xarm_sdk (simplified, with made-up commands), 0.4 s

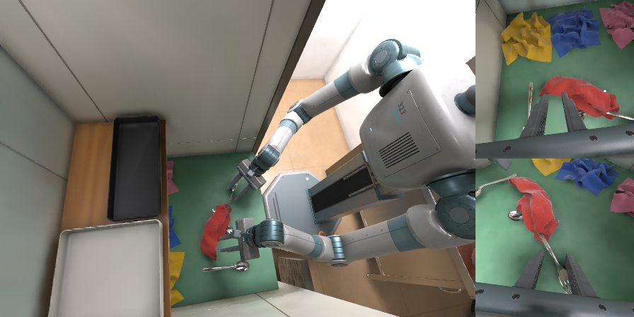R 562 -4 829, 50 30 -81, 52 -86 0, 46. L 633 209 909, 51 1 -86, 1 -100 0, 30. Base. Camera 696 257 1850, -16 -38 -91, -98 13 12
right.set_servo_cartesian([562.0, -4.3, 829.3, 179.9, -35.8, 31.1])
right.set_gripper_position(305)
left.set_servo_cartesian([632.6, 208.8, 908.6, 179.8, -30.8, 0.9])
left.set_gripper_position(197)
base.move(0.0, 0.0, 0.0)

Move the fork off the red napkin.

right.set_servo_cartesian([564.8, -1.8, 820.5, 179.9, -35.9, 31.0])
left.set_servo_cartesian([632.6, 208.6, 908.5, 179.8, -30.8, 0.9])
